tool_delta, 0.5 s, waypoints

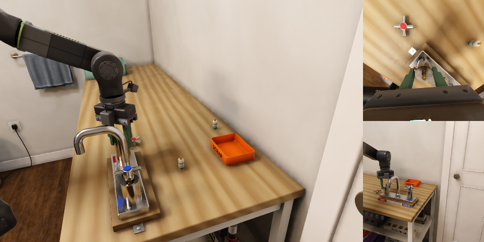R -198 350 592, 0 100 0, 92 0 -40, 45. Camera 1262, -2 44 90, 100 5 0

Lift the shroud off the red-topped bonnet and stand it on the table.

R501500477500500500492
